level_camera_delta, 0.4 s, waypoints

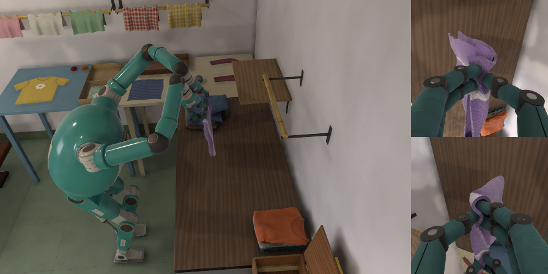R -65 1043 1309, 43 90 5, -90 43 -3, 0, tips 0 -8 145, 12 4 147, -12 4 147. L -62 1057 1435, 41 91 3, 91 -41 7, 1, tips 0 11 144, 12 -5 146, -12 -9 145. Base. Camera 2170, -3 67 74, 100 5 0

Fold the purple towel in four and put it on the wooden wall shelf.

R500496499495497500500t500518491i500485493m500484492 L499498500499502499499t500488494i500513494m500507497 B500500500
